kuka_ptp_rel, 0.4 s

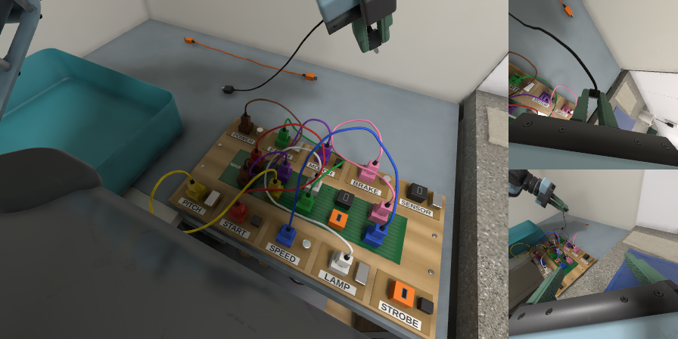R joints 95 110 -56 127 -31 41 -52, 413 -353 1100, 59 70 -40, 77 -64 1, 110. L joints 142 29 -92 98 86 -68 108, 591 48 1090, 51 -30 -81, 42 -74 53, 17. Torso joints 373. Base. Head 28 55. Camera 190 34 1264, 51 27 -82, 47 -88 0

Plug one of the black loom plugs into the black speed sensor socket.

R: PTP_REL {A1 -0.03, A2 -0.01, A3 -0.17, A4 0.04, A5 -0.01, A6 -0.09, A7 -0.12}
L: PTP_REL {A1 1.72, A2 -20.11, A3 -5.42, A4 -4.38, A5 -6.88, A6 -6.04, A7 -3.73}
L: GRIP(0.0)
SET_torso({t1 0.9})
